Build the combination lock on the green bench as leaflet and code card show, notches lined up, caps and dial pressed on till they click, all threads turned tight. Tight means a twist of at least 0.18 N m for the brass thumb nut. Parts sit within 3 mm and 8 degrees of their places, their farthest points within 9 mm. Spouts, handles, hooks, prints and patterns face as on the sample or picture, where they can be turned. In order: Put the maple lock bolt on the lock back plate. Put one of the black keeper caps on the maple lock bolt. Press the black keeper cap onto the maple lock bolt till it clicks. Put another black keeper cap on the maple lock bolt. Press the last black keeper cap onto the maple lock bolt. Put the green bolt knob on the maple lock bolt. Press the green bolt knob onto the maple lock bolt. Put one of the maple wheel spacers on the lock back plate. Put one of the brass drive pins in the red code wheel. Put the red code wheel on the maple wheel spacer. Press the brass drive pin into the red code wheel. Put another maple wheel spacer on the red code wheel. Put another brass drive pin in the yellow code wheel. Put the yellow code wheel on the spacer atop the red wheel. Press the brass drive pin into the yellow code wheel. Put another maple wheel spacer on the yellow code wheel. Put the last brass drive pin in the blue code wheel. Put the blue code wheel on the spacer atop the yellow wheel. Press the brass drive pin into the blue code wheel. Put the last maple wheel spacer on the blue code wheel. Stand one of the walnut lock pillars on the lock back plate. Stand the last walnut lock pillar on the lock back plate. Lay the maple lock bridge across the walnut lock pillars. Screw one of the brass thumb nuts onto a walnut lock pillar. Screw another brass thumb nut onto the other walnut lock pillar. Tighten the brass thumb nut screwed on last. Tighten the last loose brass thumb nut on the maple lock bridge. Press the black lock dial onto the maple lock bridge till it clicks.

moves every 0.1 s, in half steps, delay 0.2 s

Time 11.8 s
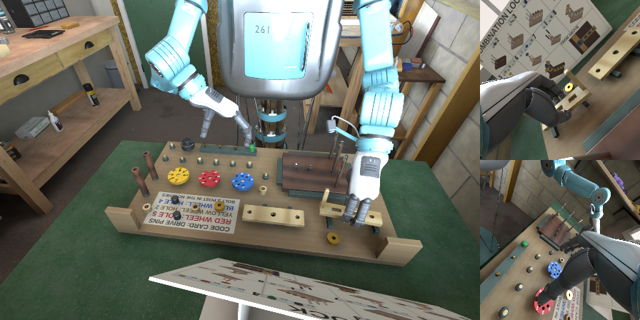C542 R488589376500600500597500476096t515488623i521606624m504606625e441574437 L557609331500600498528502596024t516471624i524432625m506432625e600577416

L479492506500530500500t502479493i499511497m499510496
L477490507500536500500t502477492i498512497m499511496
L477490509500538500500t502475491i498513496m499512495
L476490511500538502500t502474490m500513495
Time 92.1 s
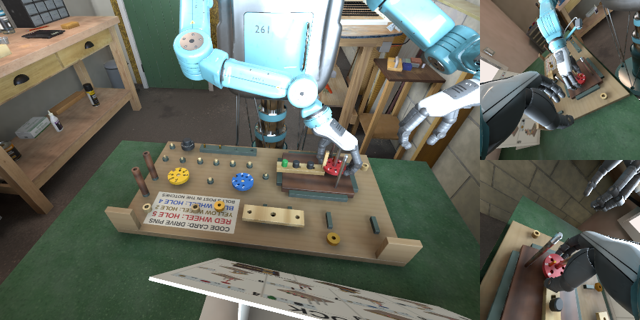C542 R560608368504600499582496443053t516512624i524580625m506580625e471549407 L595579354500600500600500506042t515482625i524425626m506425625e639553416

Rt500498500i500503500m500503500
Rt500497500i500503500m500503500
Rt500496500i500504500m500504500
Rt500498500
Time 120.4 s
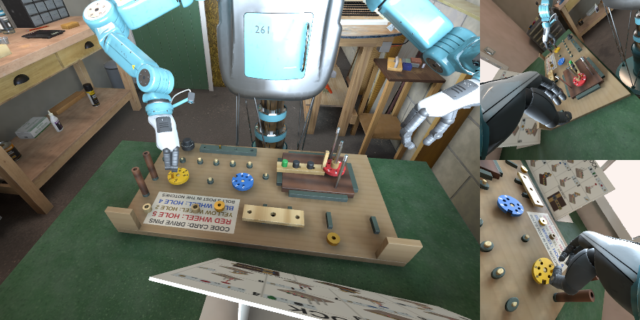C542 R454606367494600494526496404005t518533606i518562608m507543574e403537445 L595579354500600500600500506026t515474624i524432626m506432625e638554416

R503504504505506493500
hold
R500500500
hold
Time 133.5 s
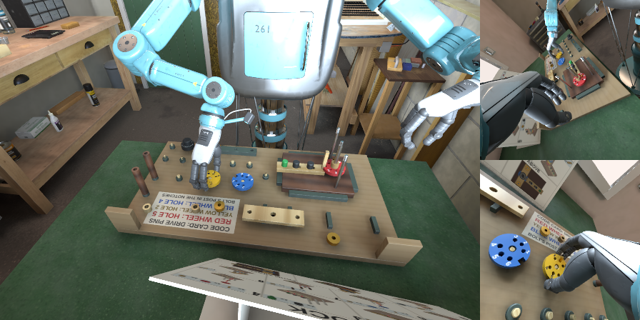C542 R477615365499600499456498410057t515510625i524582625m506582626e426553426 L595579354500600500600500506026t515474624i524432626m506432625e638554416

hold
R500500500500494500500
R500500500502464500500
R500500500502434502500
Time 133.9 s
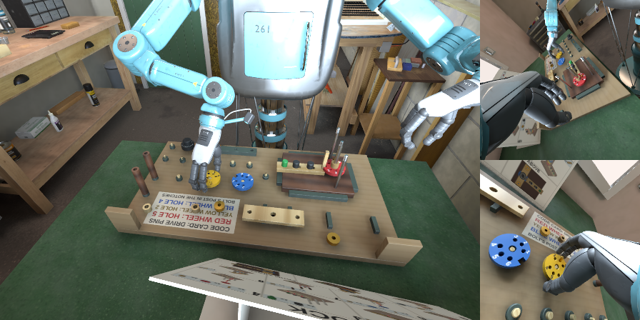C542 R477615365499600499456498410066t515506625i524587625m506587625e426553426 L595579354500600500600500506026t515474624i524432626m506432625e638554416

R498500500500418502500
R500498500500416500500e454454517
R500500500500426500500
R498500500500442498500
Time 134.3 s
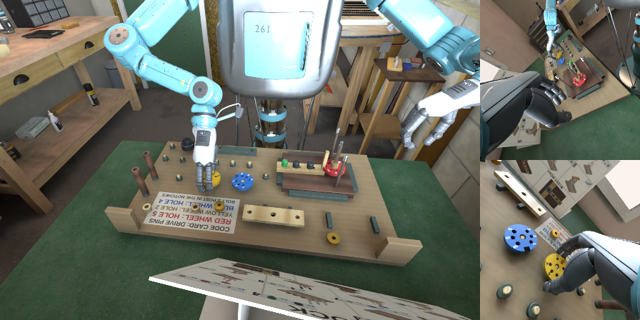C542 R477615365498600499495499400066t515506625i524587625m506587625e419548429 L595579354500600500600500506026t515474624i524432626m506432625e638554416

R498500500502466498500
R500498500502488498500
R500500500
hold
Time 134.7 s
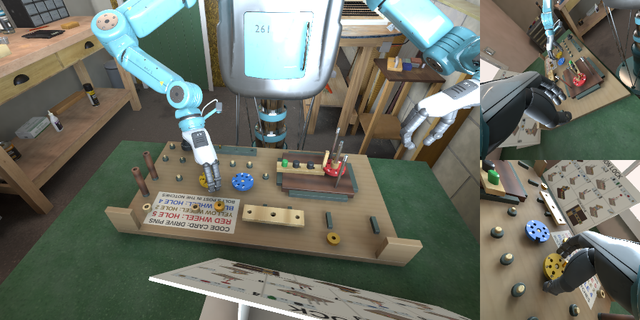C542 R477615365499600499537499407066t515506625i524587625m506588625e414541430 L595579354500600500600500506026t515474624i524432626m506432625e638554416

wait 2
Rt500504500i500495500m500495500
hold
Ri500495500m500495500
Rt500503500i500496500m500495500
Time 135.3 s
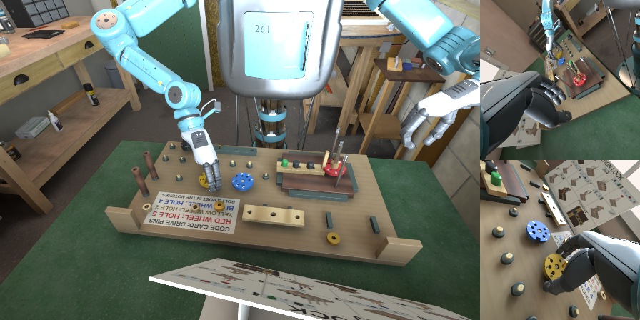C542 R477615365500600499537499407065t515506625i524586625m506587626e414541430 L595579354500600500600500506026t515474624i524432626m506432625e638554416

Rt500504500
hold
Rt500505500i500497500m500497499
Rt501517498i499491499m500491498
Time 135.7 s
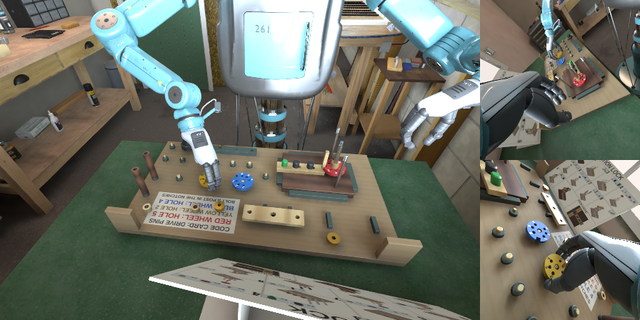C542 R477615365500600499537499407056t515510625i524581625m506581626e414541430 L595579354500600500600500506026t515474624i524432626m506432625e638554416

Rt502529495i498486498m500486496
Rt502529494i498486498
R500494500t502525495i499486498m500486497
R500486500t501520497i499489499m500489498
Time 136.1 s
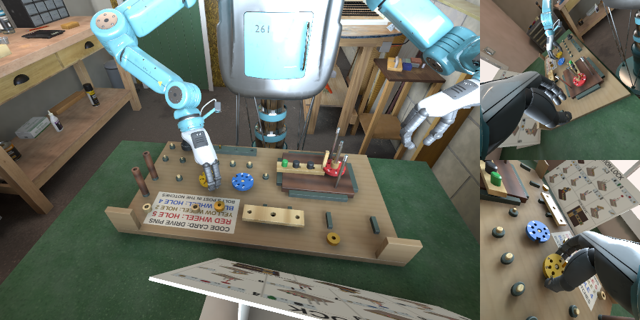C542 R477615365500600499537499407052t515512625i524579625m506579625e414541430 L595579354500600500600500506026t515474624i524432626m506432625e638554416

R500476500t501515498i499491499m500491498
R500468500t501511499i499493499m500493499
R508458500500498498500t501509499i499495499m500495499
R520446500t500507500i500496500m500496500e498472488
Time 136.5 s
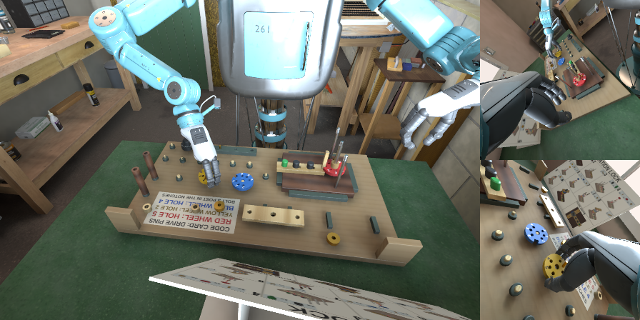C542 R477611365500600499537499407052t515512624i524579625m506579625e413539431 L595579354500600500600500506026t515474624i524432626m506432625e638554416

R543440502500494500500t500506500i500497500m500497500
R570442502500490500500
R590446502500488500500t501509499m500496499
R601452504502486500500t501511499i499495500m500495499
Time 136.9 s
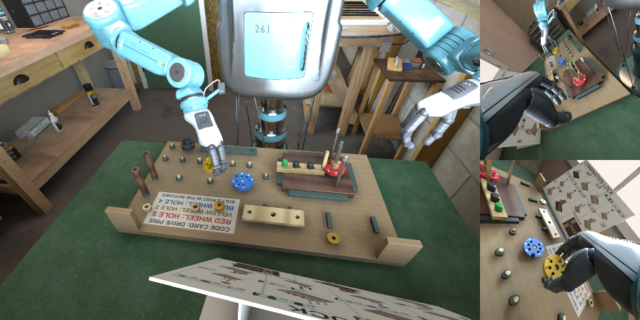C542 R483600365500600499540499408053t515511624i524579625m506579626e413535428 L595579354500600500600500506026t515474624i524432626m506432625e638554416

R607458505500486500500m500494499e562490441
R609464505500486500500e570490441
R609468503500486500500t501509499i499495499m500495499e575492446
R611472504500486500500e580492451
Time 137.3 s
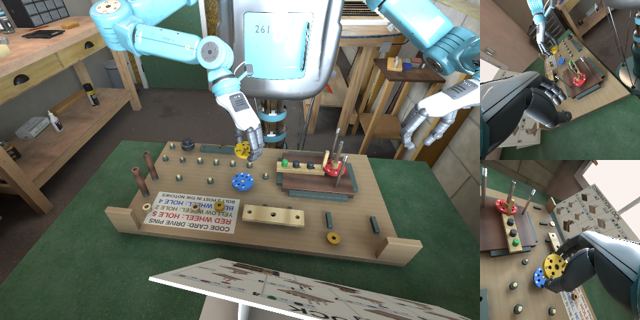C542 R502591366501600499548499412053t515511624i524579626m506579626e423533417 L595579354500600500600500506026t515474624i524432626m506432625e638554416

R611476504500484500500t500507500i499496499m500496499
R611478504500484500500
R611480504500486498500t500508500
R611484504500486498500t501511499i500496500m500495499
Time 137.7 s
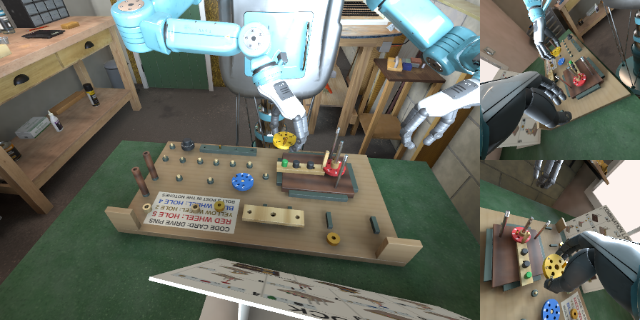C542 R525585367500600500557500418053t515511624i524579625m506579625e441531406 L595579354500600500600500506026t515474624i524432626m506432625e638554416

R605490504500486498500t501513499i500495500e590492482
R593496504498488500500
R570506504498490500500t500511499
R547514503500494498500t500510499
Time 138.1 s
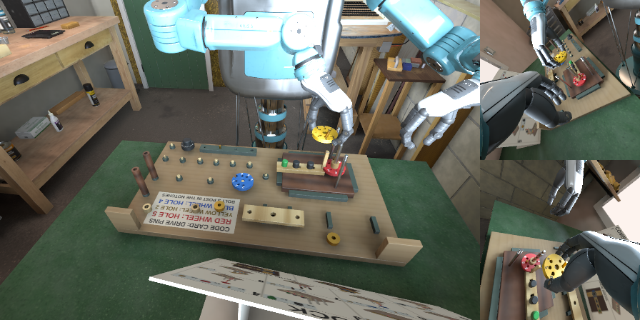C542 R549582367501600500565499424053t515511624i524579625m506579625e460530401 L595579354500600500600500506026t515474624i524432626m506432625e638554416

R527516501500496498500t500509499i499496499
R512512500m500496499
R502508500t501508500
R500504500
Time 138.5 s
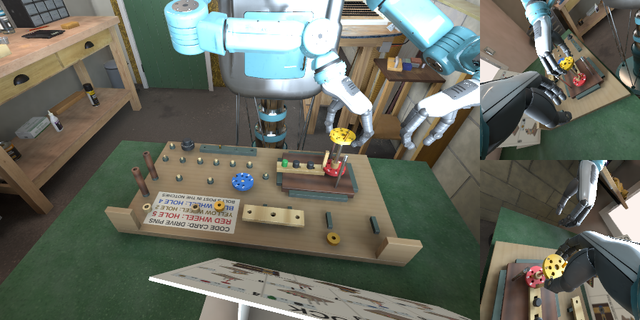C542 R560584368501600500569499428053t515511624i524579625m506579625e471531400 L595579354500600500600500506026t515474624i524432626m506432625e638554416

R500502500t501509500
Rt500512499i500495500m500495499
Rt500513499
Rm500494499
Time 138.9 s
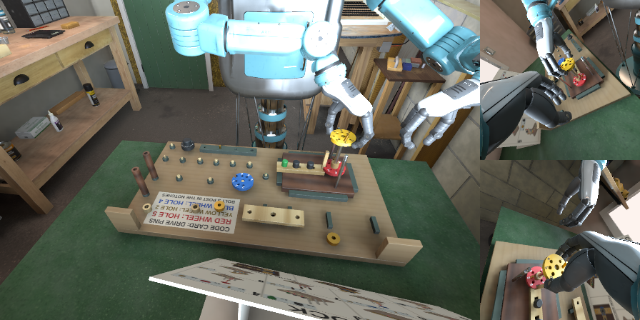C542 R561585368501600499569499428053t515511624i524579625m506579625e471532401 L595579354500600500600500506026t515474624i524432626m506432625e638554416

Rt501511499
R500500498500504502500t501510499m500495499
R499502496498508502500
R502502498498508502500t501509499i499496499
